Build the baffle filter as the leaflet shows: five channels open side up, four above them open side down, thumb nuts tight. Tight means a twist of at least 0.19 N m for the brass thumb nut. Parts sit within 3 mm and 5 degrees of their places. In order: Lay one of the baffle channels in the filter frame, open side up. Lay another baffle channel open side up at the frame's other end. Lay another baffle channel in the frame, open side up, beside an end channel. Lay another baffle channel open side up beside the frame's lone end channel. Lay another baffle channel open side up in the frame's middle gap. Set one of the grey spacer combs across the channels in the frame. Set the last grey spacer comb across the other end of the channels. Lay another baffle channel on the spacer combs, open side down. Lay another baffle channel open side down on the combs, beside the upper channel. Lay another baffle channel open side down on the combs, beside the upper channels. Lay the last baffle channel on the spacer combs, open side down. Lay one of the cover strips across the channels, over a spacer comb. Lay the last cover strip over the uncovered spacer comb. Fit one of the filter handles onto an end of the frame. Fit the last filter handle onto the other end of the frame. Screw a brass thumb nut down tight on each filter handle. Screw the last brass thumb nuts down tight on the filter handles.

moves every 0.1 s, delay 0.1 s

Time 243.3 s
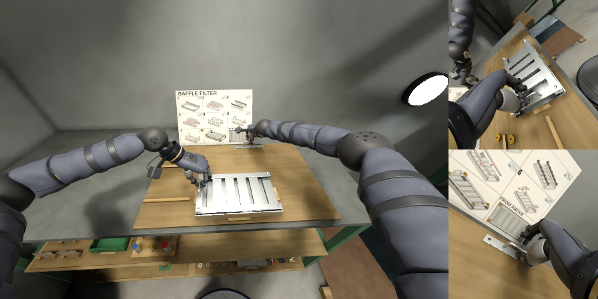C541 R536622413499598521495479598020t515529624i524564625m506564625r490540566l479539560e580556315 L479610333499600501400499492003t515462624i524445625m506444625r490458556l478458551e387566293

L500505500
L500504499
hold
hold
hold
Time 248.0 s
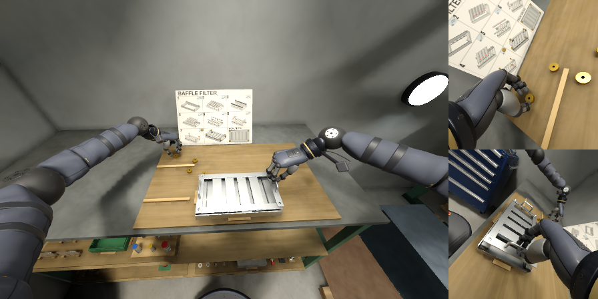C541 R548609337480598497402480496003t514537624i523554626m506555625r490543556l478542551e627558279 L439624392500600500436500423022t515472625i524435626m506435625r490460566l478461560e396570300

R500504500
R500504500
R500505499
R500505499
hold
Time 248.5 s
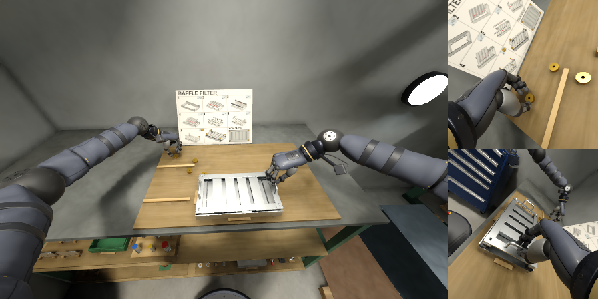C541 R548612337480598497402480496003t514537624i523554626m506555625r490543556l478542551e627559279 L439624392500600500436500423022t515472625i524435626m506435625r490460566l478461560e396570300

R500500500
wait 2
Rt501509497i499495498m500496498 Lt500505500i500495500m500495500
R500499500t500501500i500499500m500499500
Rt500499500i500501500m500501500
R500499500t500498500i500503500m500503500 Lm500498500
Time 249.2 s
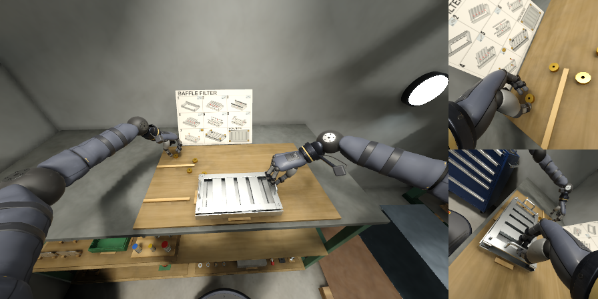C541 R548612337480598497402480496005t514536624i524555626m506556625r490543556l478542551e627559280 L439624392500600500436500423030t514476625i524431626m506431625r490460566l478461560e396570300

R500498500t500497500i500504500m500504500
R500497500t500494500i500509500m500507500r500499501l500499501
R500492500t500493500i500509500m500507500r500499502l500500503
R497486501t501496500r500498506l500499504
R483483505500501499500i500502500m500503500r500499504l501497504
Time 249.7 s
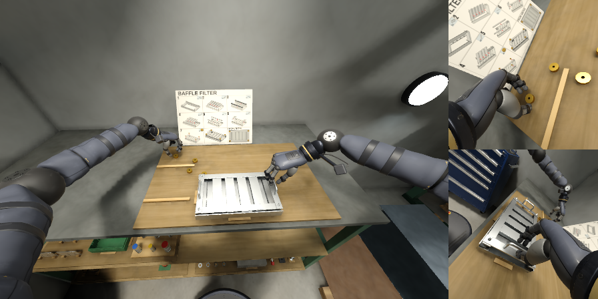C541 R548610337480598497402480496020t514529624i523564626m506563625r490542557l478542553e627558280 L439624392500600500436500423032t514477625i524430626m506430625r490460566l478461560e396570300

R467485511500503497500r500498504l501498505e485488523
R454494516500504496500r500499505l500500503 Le500495502
R447503518501504495500l500500503
R444509518501505495500
R445510519501505496500
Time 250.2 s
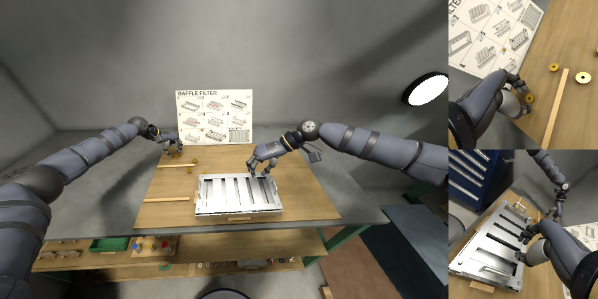C541 R527607345487599499401487502022t515528624i524565626m506565625r490540565l478540558e613553296 L439624392500600500437500423032t514477625i524430626m506430625r490460566l478461560e396569300

R445509519501505496500r500500501l501500501e455496534
R444510519501505496500e450493532
R444510519501505496500e448494528
R445510519501505496500e445496524
R447511518501505496500e445500519
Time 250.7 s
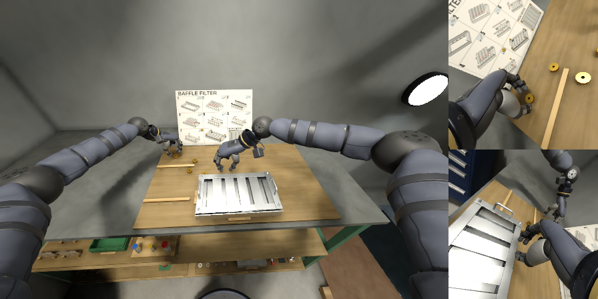C541 R497612355495600499401495511022t515528624i524565626m506565625r490540566l479539560e585551313 L439624392500600500437500423032t514477625i524430626m506430625r490460566l478461560e396569300

R452513516500504496500e447505514
R466519512500503497500e458508509
R481523507
R493521503501501500500 L501500500
R499514501
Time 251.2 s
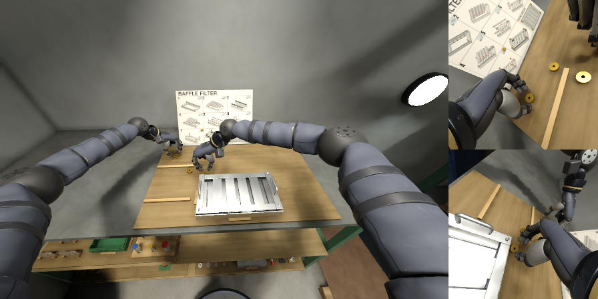C541 R479622362500600499401500516022t515528624i524565626m506565625r490540566l479539560e567556317 L439624392500600500436500423032t514477625i524430626m506430625r490460566l478461560e396569300

R500507500
R500502500
hold
hold
Rt500496500i500504500m500504500
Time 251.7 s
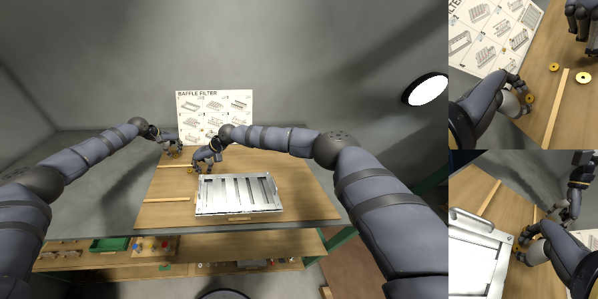C541 R478624362500600500401500516022t515528624i524565626m506565625r490540566l479539560e566557317 L439624392500600500436500423032t514477625i524430626m506430625r490460566l478461560e396569300

R501501500t500495500i500505500m500505500 L500501500
R501503500 L500503500
R500505500 L500505500
R500505500 L500505500
R500505500 L501505500
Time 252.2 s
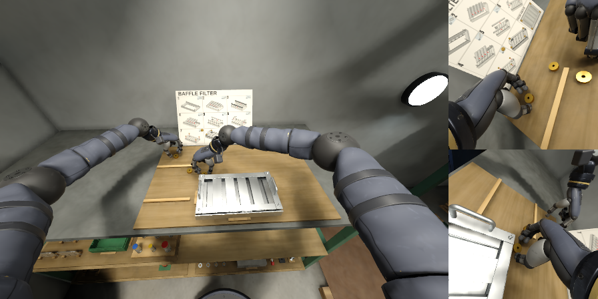C541 R479626362500600500401500516031t515524624i524570626m506570625r490540566l479539560e566558317 L439626392500600500436500423032t514477625i524430626m506430625r490460566l478461560e396569300

R500505500 L501506500
R500505499 L500506499
R500505500 L500505499
R500506500 L500505500
R500505500 L500505500
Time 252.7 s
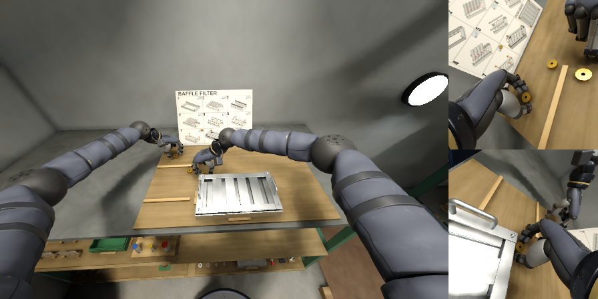C541 R479629362500600500401500516031t515524624i524570626m506570625r490540566l479539560e566560317 L439629392500600500437500423032t514477625i524430626m506430625r490460566l478461560e397571300

R500503499 L500503500
hold
hold
hold
Rt500505500i500493500m500495500 Lt501493500i500506500m500505500
hold
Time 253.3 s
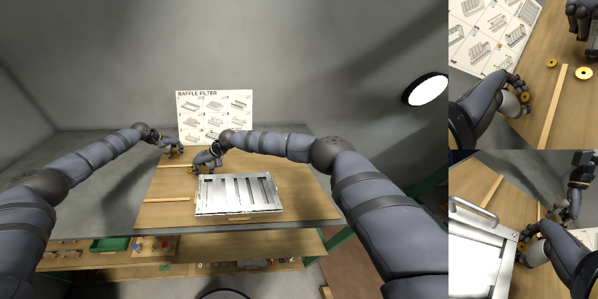C541 R479630362500600500401500516030t515524624i524569626m506570625r490540566l479539560e566561317 L439630392500600500436500423030t514476625i524431626m506430625r490460566l478461560e397571300

Rt500505500i500493499m500495500 Li500506500
Rt500504500i500493499m500495500 Lt500495500i500506500m500505500
Rt500499500i500498500m500495500 Lt500500499i500501500m500505500
Ri500499500m500495500 Lt500498499i500502499m501500500
Rt500505499i499498499m500499499 Lt501492498i499504499m500501499r500500499l500500499
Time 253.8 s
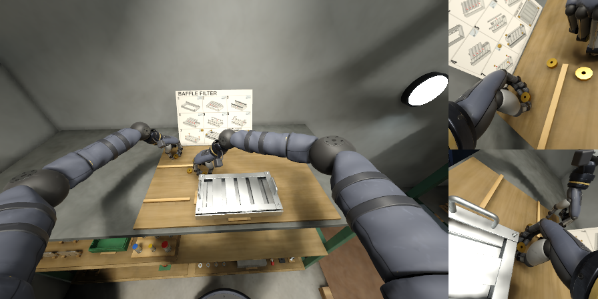C541 R479630362500600500401500516022t515526625i524563626m506562626r490540566l479539560e566561317 L439630392500600500436500423021t515472625i524436626m506436626r490460566l478461560e397571300

Rt501512497i499495498m500498498r500501498l500500498 Lt501486497i499506498m500503498r500500497l501500497
Rr500500497 Lt501486496i499507498m499505497
Rt501511497m500496498l501500497 Li499508498m500506498r500500497
R500496500i499494498r500500497 L500496500t501487496r500500497l501500497
R500490500r500500497l501500497 L500489500
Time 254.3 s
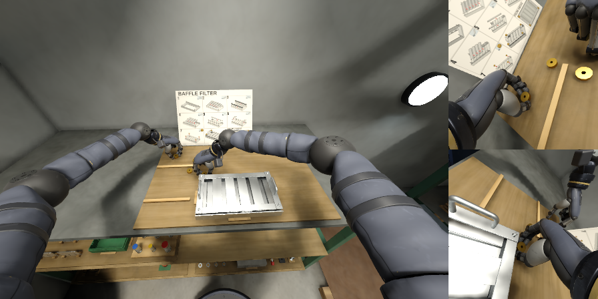C541 R479629362500600500401500516019t515529624i524562625m506563625r490540563l479539557e566560317 L439629392500600500436500423019t515470624i524436626m506436625r490460562l479461556e397571300

R502478500r500500497e505486500 L507481493500504500500r500500497
R506465499r500500497l500500498e509477500 L518477481500511500500t502486496i498509497r500500497l500500498
R519464498500499500500r500500497l500500498 L529477470500518500500m499507497l500500498
R537475496500496500500 L537481462500523500500r500499497
R551488495500495500500t501511497m500495498r500501498l500501498e543496490 L541486458500525500500l500499498
